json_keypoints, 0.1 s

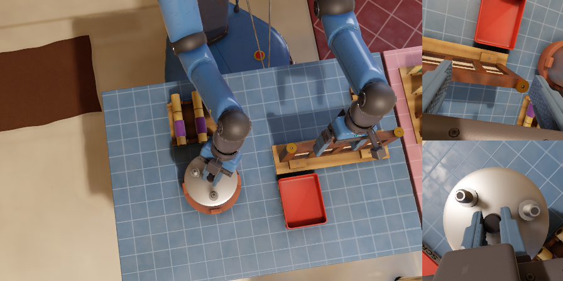R 542 -340 195, 25 -40 -88, -85 -53 0, 21. L 632 -31 266, 16 -28 -95, -29 -93 22, 94. Camera 697 -427 1485, -18 10 -98, 47 88 0
{"right": {"points": [512.4, -291.9, 301.4, 559.4, -328.8, 195.4, 524.8, -350.4, 195.4]}, "left": {"points": [613.0, 1.7, 379.9, 615.5, -84.5, 278.9, 648.4, 21.7, 253.5]}}

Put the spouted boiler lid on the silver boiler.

{"right": {"points": [512.5, -292.2, 299.8, 550.9, -334.7, 193.9, 533.9, -345.3, 193.9]}, "left": {"points": [612.7, 1.8, 380.1, 615.3, -84.4, 279.0, 648.1, 21.8, 253.6]}}
